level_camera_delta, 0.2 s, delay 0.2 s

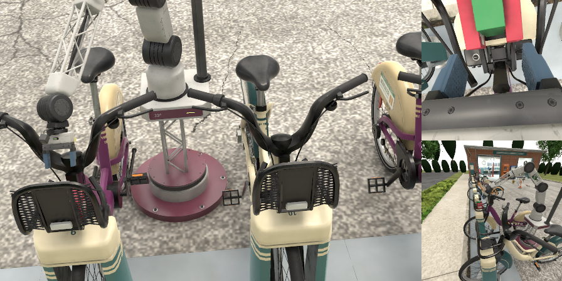R -574 1223 1399, 4 82 -57, -100 0 -6, 74. Camera 2256, -3 63 77, 100 5 0

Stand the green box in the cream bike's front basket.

R502510481497500499500
